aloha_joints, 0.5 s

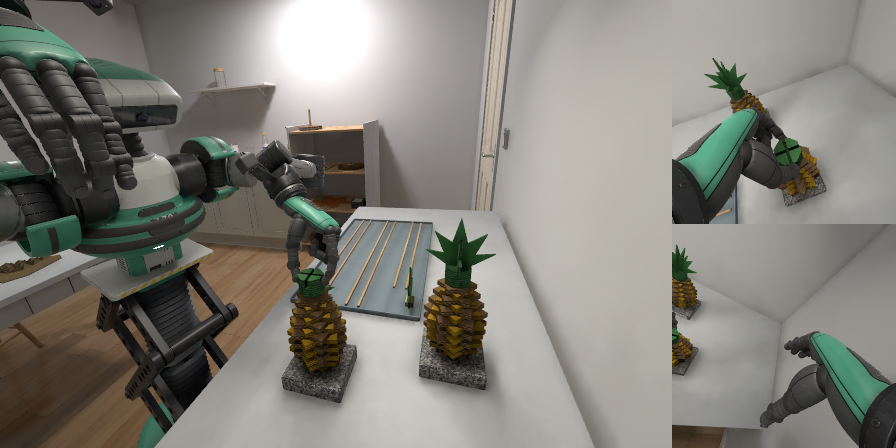R joints 120 48 -69 83 -101 99 -147, 548 -248 429, 0 0 -100, 100 0 0, 96, tips 15 -12 123, 21 106 124, 4 106 125, -13 107 122, -28 104 102. L joints 91 28 -73 97 53 -80 90, 585 -6 209, 9 -38 -92, -96 -28 2, 22, tips 16 -21 124, 15 -70 125, 6 -45 63, -10 -43 56, -22 -42 51. Torso joints 252. Base. Camera 887 -351 468, -54 76 -35, 83 56 -7
[1.589, 0.492, -1.273, 1.689, 0.923, -1.396, 1.575, 0.23, 0.016, -0.021, 0.124, 0.015, -0.070, 0.125, 0.006, -0.045, 0.063, -0.010, -0.043, 0.056, -0.022, -0.042, 0.051, 2.086, 0.829, -1.210, 1.456, -1.760, 1.722, -2.560, 1.00, 0.015, -0.012, 0.123, 0.021, 0.106, 0.124, 0.004, 0.106, 0.125, -0.013, 0.107, 0.122, -0.028, 0.104, 0.102, 0.252, 0.000, 0.000, 0.000]

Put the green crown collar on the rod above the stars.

[1.579, 0.497, -1.276, 1.695, 0.914, -1.389, 1.579, 0.25, 0.016, -0.020, 0.124, 0.015, -0.071, 0.125, 0.006, -0.045, 0.063, -0.010, -0.042, 0.056, -0.021, -0.041, 0.051, 2.087, 0.829, -1.210, 1.456, -1.760, 1.723, -2.559, 1.00, 0.015, -0.012, 0.123, 0.021, 0.106, 0.124, 0.004, 0.106, 0.125, -0.013, 0.107, 0.122, -0.028, 0.104, 0.102, 0.252, 0.000, 0.000, 0.000]
